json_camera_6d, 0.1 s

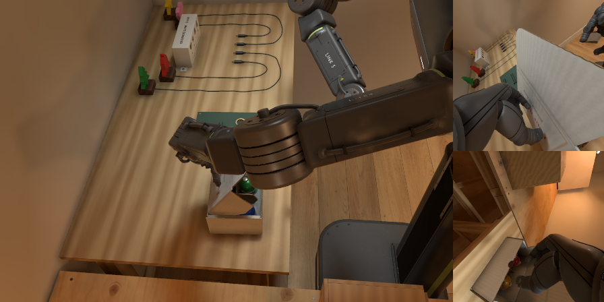R 165 24 1003, -52 25 82, -35 81 -47, 16, tips 13 19 104, 13 60 105, 5 36 62, -8 34 56, -18 33 50. L -17 57 1006, 18 80 58, -10 60 -79, 25, tips 12 -13 104, 12 -65 105, 5 -37 62, -8 -34 56, -18 -33 50. Base. Camera 983, -10 -62 -78
{"right": {"position": [0.165, 0.024, 1.003], "rotation": [0.782, 0.526, 0.334, -0.346, 0.812, -0.470], "gripper": 0.016, "thumb": [0.013, 0.019, 0.104], "index": [0.013, 0.060, 0.105], "middle": [0.005, 0.036, 0.062], "ring": [-0.008, 0.034, 0.056], "little": [-0.018, 0.033, 0.050]}, "left": {"position": [-0.017, 0.057, 1.006], "rotation": [0.979, -0.082, -0.189, -0.103, 0.600, -0.793], "gripper": 0.025, "thumb": [0.012, -0.013, 0.104], "index": [0.012, -0.065, 0.105], "middle": [0.005, -0.037, 0.062], "ring": [-0.008, -0.034, 0.056], "little": [-0.018, -0.033, 0.050]}, "base": [0.000, 0.000, 0.000]}

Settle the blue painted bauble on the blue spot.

{"right": {"position": [0.164, 0.024, 1.003], "rotation": [0.783, 0.526, 0.332, -0.347, 0.812, -0.470], "gripper": 0.017, "thumb": [0.012, 0.019, 0.104], "index": [0.013, 0.060, 0.105], "middle": [0.005, 0.036, 0.062], "ring": [-0.008, 0.034, 0.055], "little": [-0.018, 0.033, 0.050]}, "left": {"position": [0.001, 0.070, 1.019], "rotation": [0.979, -0.081, -0.190, -0.104, 0.599, -0.794], "gripper": 0.025, "thumb": [0.012, -0.013, 0.104], "index": [0.013, -0.066, 0.105], "middle": [0.005, -0.037, 0.063], "ring": [-0.008, -0.034, 0.056], "little": [-0.018, -0.033, 0.049]}, "base": [0.000, 0.000, 0.000]}
